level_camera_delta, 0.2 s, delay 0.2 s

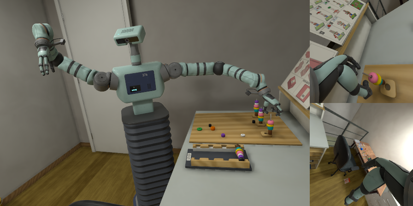R -481 52 864, 0 100 0, 19 0 -98, 81, tips 13 -10 103, 18 89 104, 3 90 105. L 570 432 954, 0 100 0, -51 0 86, 24, tips 14 -14 90, 13 -64 91, 5 -36 62. Base. Camera 565, -4 29 96, 99 13 0

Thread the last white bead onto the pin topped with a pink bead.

R499500500500500500500 L449498518500500500497t500498500i500502500m500500500 B500500500
